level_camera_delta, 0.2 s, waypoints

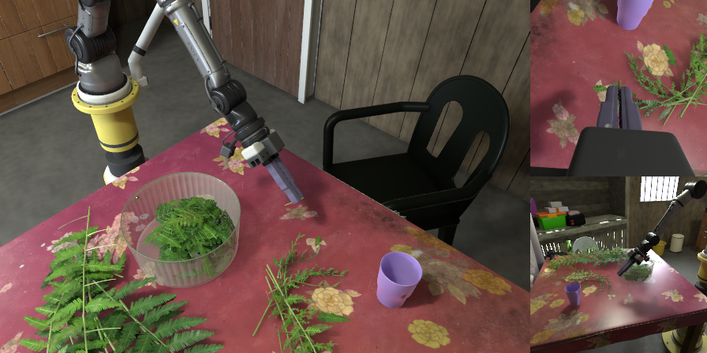R 63 638 608, 56 69 -45, -52 -13 -85, 2. Camera 768, 0 69 72, 100 0 0

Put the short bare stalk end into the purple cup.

R541490467496507484498
